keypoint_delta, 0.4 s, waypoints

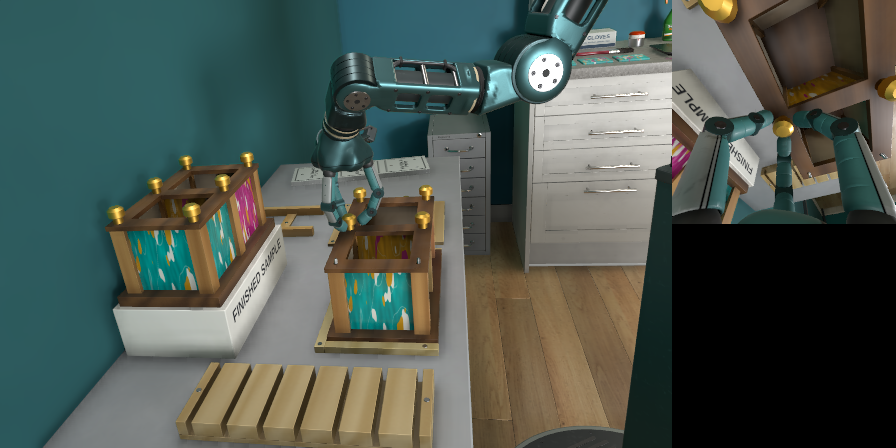R -19 370 858, 1 100 -1, 44 -1 -90, 28, tips 0 -24 152, 18 11 151, -20 11 152. Base. Camera 525, -4 40 91, 99 11 0

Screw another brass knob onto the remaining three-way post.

R501500499479499471518500537t500505500i499499502m503498501 B500500500
